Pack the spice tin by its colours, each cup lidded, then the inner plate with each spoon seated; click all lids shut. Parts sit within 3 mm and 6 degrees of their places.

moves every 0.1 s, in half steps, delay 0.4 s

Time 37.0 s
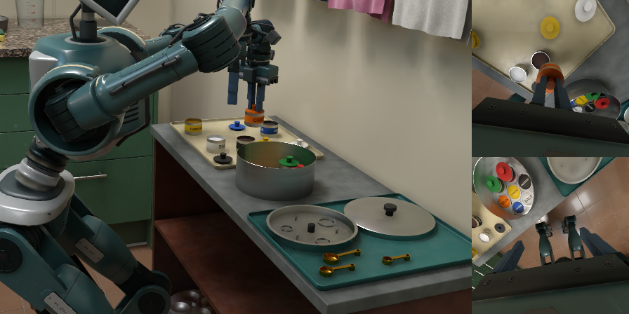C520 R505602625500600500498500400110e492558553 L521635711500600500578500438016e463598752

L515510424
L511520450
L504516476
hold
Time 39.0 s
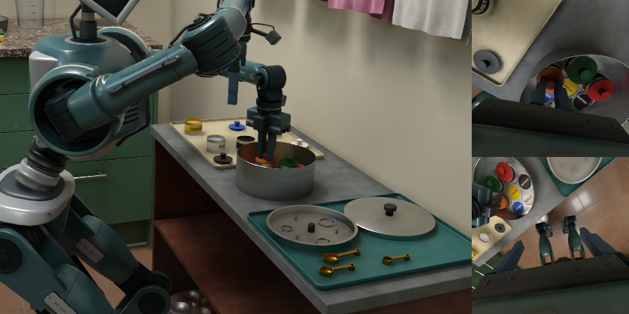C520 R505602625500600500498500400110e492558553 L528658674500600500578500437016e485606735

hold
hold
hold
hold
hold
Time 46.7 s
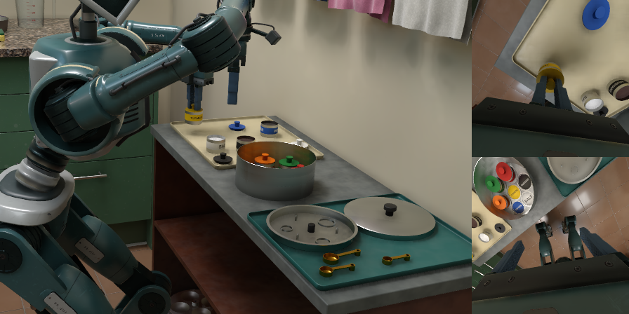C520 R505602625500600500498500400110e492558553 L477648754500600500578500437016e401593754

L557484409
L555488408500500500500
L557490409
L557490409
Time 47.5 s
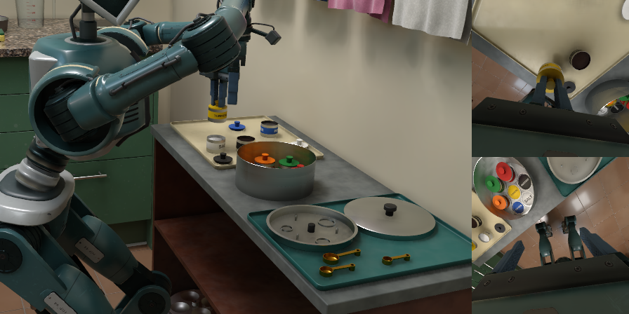C520 R505602625500600500498500400110e492558553 L497637721500600500578500437016e431596760

L557490409
L557490409e600492445
Re500500500 L557490409e590478438
L557488407e583470433
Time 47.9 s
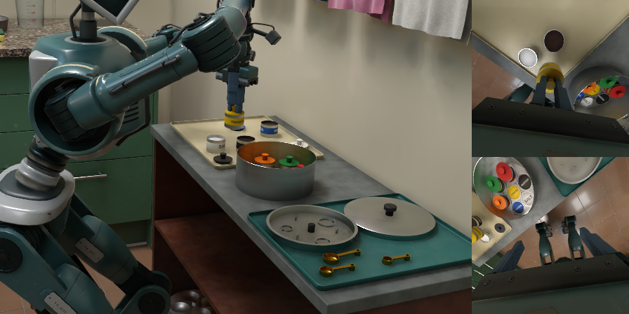C520 R505602625500600500498500400110e492558553 L509634701500600500578500438016e456599755

L557490409e573466431
L556496411
L553502416
L541512435
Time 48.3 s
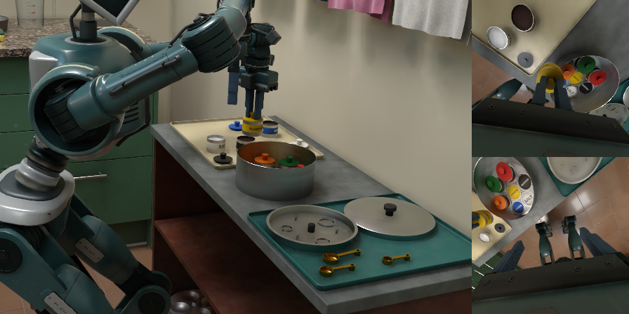C520 R505602625500600500498500400110e492558553 L519633684500600500578500438016e478598743

L527522457
L512518481
hold
hold
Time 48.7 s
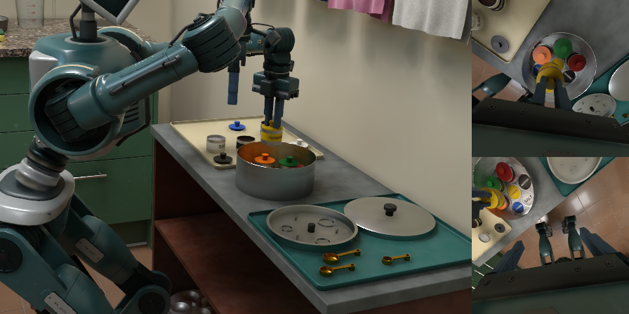C520 R505602625500600500498500400110e492558553 L532632663500600500578500438016e492593727

hold
hold
hold
L502524501
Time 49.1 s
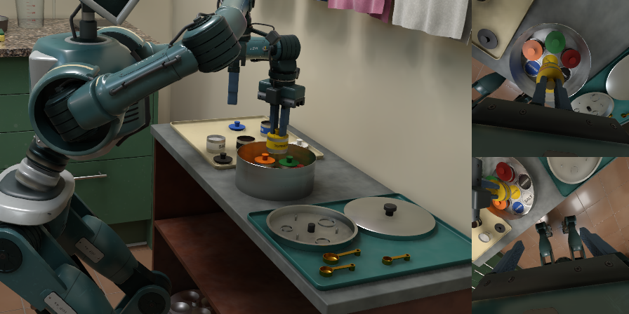C520 R505602625500600500498500400110e492558553 L534635659500600500578500438016e496594722

L503550499
L502572501
L502578501
L500570500
L501552498
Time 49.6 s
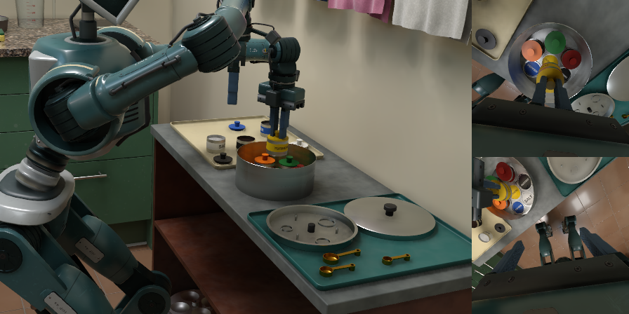C520 R505602625500600500498500400110e492558553 L534638659500600500578500437016e496595722

L500536500
L500526500
L500514500
L500504500
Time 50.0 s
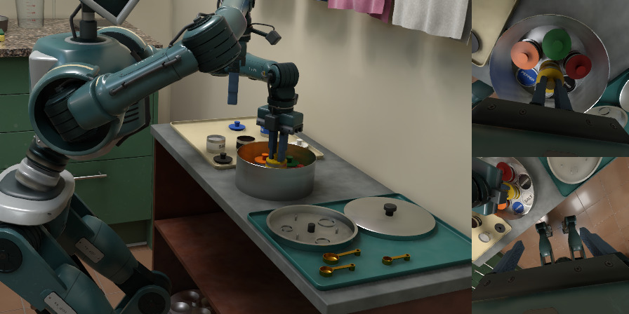C520 R505602625500600500498500400110e492558553 L534653659500600500578500437016e495602723

hold
hold
L500502500502500501511
hold
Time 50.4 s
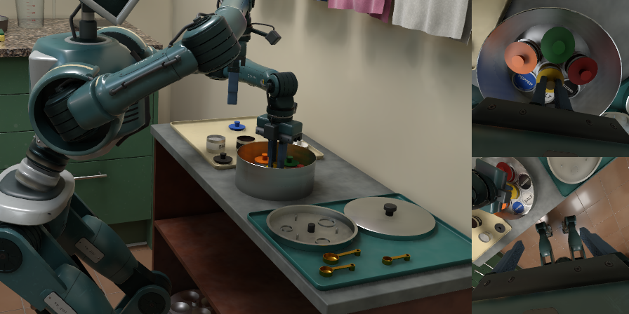C520 R505602625500600500498500400110e492558553 L534658659500600500578500437016e495605723

L500502500500500500500
hold
hold
hold
L497474503
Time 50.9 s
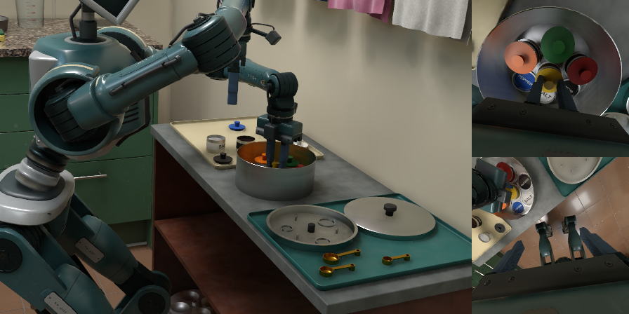C520 R505602625500600500498500400110e492558553 L534658659500600500578500437027e495605723

L492446509
L476430525
L458436543
L442456558
L433480569
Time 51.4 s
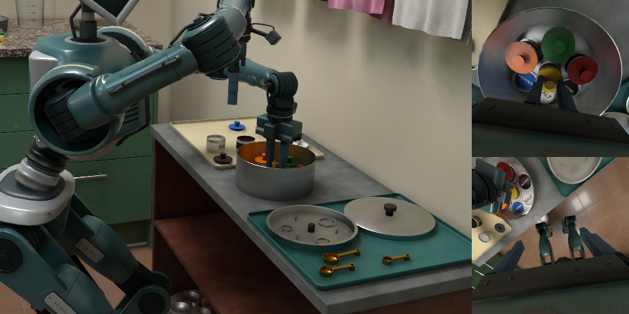C520 R505602625500600500498500400110e492558553 L534656659500600500578500438027e495604723

L430500572
L429510574
L430518572
L432526571
